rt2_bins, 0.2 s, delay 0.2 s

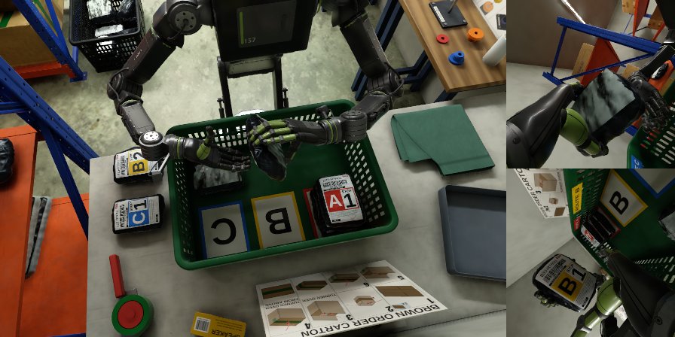R 433 -151 332, 5 84 54, 32 50 -80, 96, tips 15 -36 106, 21 130 107, 4 130 108, -12 131 105, -30 123 86. L 485 -72 370, 37 -82 -44, 30 56 -78, 96, tips 15 12 122, 21 -117 116, 4 -114 120, -13 -112 119, -28 -110 98. Base. Camera 835 -171 1087, -40 7 -91, 18 98 -1

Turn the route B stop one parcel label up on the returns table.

0 128 128 128 129 129 127 0 128 128 128 128 128 128 128 128 128 128 128 128 128 128 128 128 128 128 128 128 128 0 128 128 128 128 128 128 128 128 128 128 128 128 128 128 128 128 128 128
